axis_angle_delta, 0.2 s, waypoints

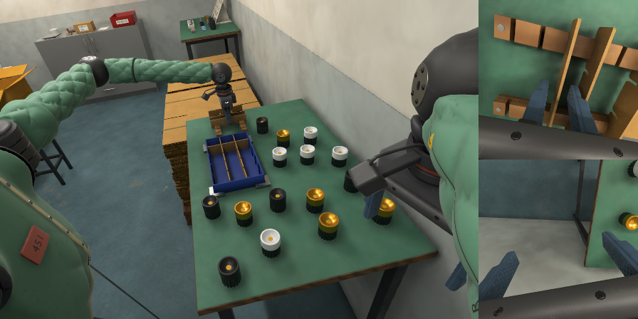R 654 -378 319, 0 0 -100, 0 100 0, 110. L 768 536 41, 0 0 -100, 27 96 0, 26. Base. Camera 396 -490 638, 29 74 -61, 89 -44 -12

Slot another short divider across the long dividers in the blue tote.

right position: 0.0 0.0 0.0
left position: 0.0 -0.1 0.0; gripper: 0.0
base: 0.0 0.0 0.0
